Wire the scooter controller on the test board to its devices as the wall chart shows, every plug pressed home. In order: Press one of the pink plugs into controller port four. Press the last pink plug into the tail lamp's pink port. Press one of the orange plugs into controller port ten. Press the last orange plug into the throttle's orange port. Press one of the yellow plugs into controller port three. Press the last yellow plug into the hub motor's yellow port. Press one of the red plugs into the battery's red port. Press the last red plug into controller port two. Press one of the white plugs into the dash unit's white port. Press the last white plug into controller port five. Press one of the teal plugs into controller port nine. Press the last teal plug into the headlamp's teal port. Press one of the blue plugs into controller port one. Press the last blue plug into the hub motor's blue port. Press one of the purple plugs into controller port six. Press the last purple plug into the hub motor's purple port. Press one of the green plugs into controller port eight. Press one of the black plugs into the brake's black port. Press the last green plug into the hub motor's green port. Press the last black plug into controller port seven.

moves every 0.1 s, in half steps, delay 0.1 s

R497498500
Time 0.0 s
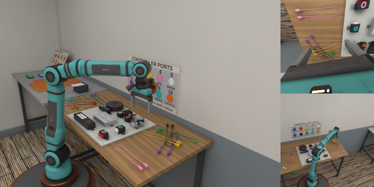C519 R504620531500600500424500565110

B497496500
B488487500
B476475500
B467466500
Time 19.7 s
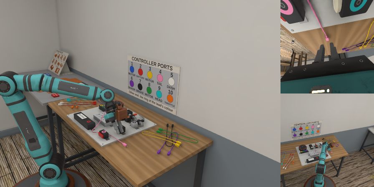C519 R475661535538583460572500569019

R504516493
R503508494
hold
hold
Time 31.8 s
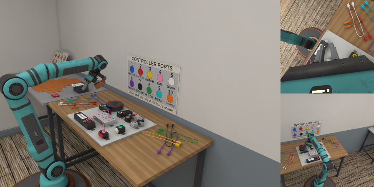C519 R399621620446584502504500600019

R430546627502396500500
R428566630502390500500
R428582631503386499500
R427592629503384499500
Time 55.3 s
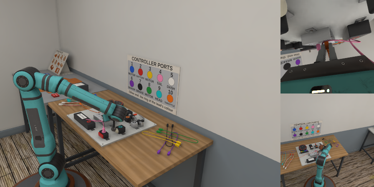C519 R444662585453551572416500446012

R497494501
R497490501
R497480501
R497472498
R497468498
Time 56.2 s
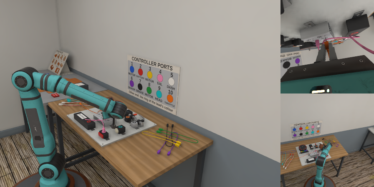C519 R444657585453552572416500446012

hold
R497484501
R497466501
R497438501
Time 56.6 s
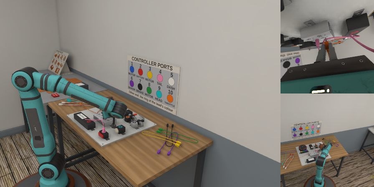C519 R444656585453552572416500446012

R498414499
R499398494
R504396491
R512414477
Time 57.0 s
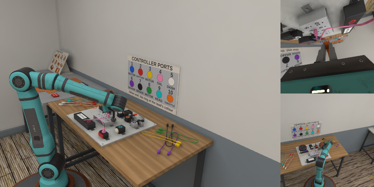C519 R444644585454552572416500446012

R521436464
R526460460
R524476463
R514488475
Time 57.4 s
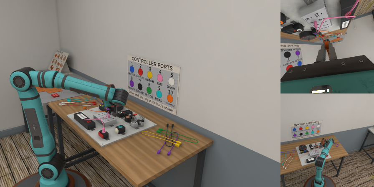C519 R448634579454552572416500446012

hold
hold
hold
R498498499
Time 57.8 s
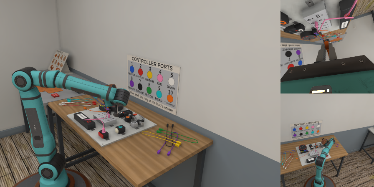C519 R449634578453552572416500446012

hold
hold
hold
R497512501
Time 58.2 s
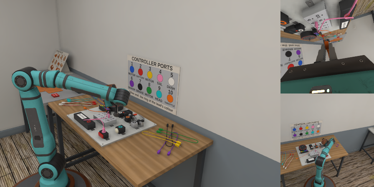C519 R449634578453552572416500446012

R496528502
R494558506
R492580509
R491596511
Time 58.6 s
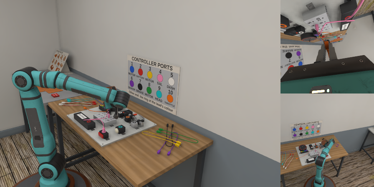C519 R448639578453552572416500446012

R491598511
R488586511
R487570513
R482548520
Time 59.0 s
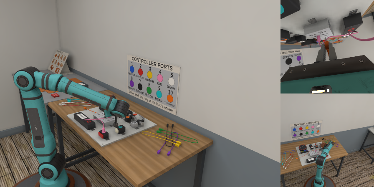C519 R447653580453551572416500446012

R479528525
R479514525
R484504521
R489500514
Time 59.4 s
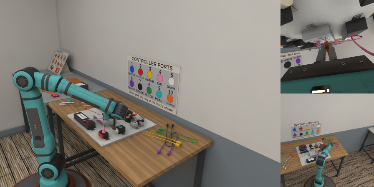C519 R445658584453552572416500446012

hold
hold
hold
hold
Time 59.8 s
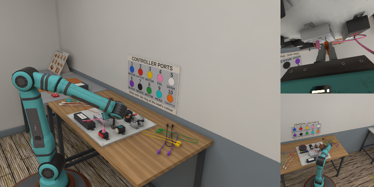C519 R444658585453552572416500446012

R498502499
R498506499
R498508499
R498510499
hold
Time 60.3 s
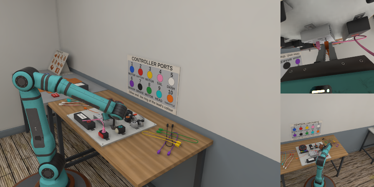C519 R444659585453552572416500446012

hold
hold
hold
R498506499
R498510499
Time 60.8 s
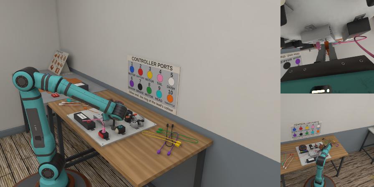C519 R444660585453551572416500446012

R498516499
R498518499
R498520499
R498520499
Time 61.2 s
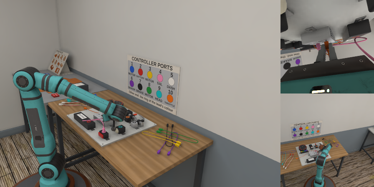C519 R444662585453551573416500446012

R498516499
hold
R497508501
R497504501
R497500501
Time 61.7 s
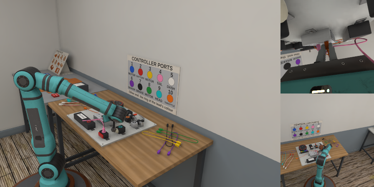C519 R444662585453550573416500446012

R497496501
hold
hold
hold
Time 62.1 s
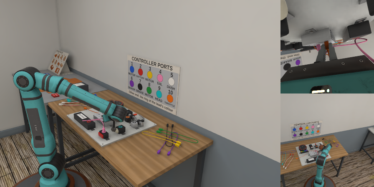C519 R444662585453552572416500446012

R498496499500500500510
R498496499500500500507
hold
hold
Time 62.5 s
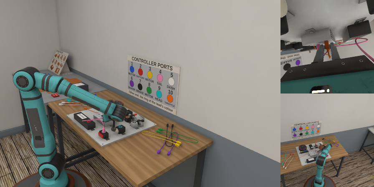C519 R444662585453552572416500446019

R499492497
R502484494
R506466487
R510444478498500499500
